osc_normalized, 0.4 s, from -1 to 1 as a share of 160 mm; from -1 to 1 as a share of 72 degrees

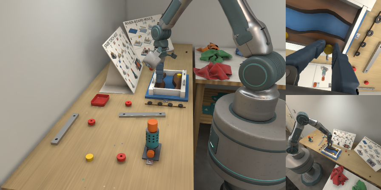R 417 -301 73, 0 9 -100, 5 99 9, 24. Base. Camera 355 831 598, 12 -87 -48, -99 -13 0

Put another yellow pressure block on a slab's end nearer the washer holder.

[-0.002, -0.002, -0.010, 0.000, 0.000, 0.000, 0.99, 0.000, 0.000, 0.000]
